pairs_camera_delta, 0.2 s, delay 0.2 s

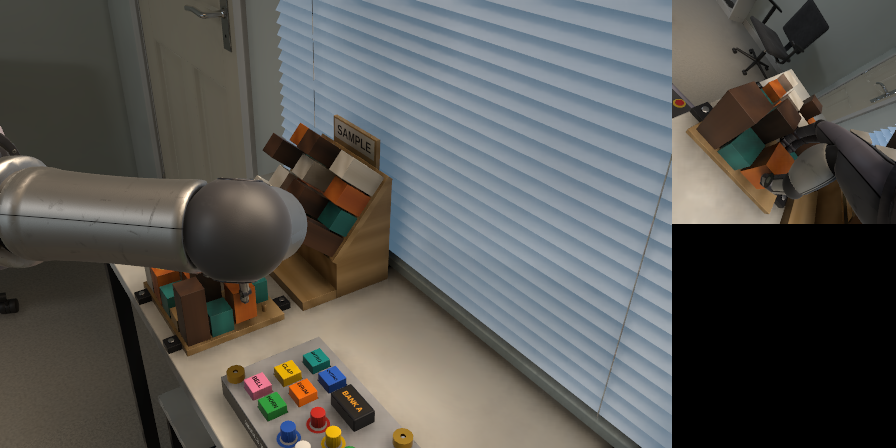R -151 98 1000, 2 84 54, -54 -44 72, 31, tips 13 16 105, 20 59 105, 6 59 105, -8 36 47. Base. Camera 1390, 0 -86 -51

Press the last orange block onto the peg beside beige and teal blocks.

position x=-1 y=+14 z=+8 grip=-16 thumb thumb_x=+4 thumb_y=+36 thumb_z=-14 index index_x=-2 index_y=-17 index_z=-5 middle middle_x=-1 middle_y=-19 middle_z=-8 ring ring_x=+0 ring_y=+0 ring_z=+0 | base forward=+0 left=+0 turn_left=+0.0
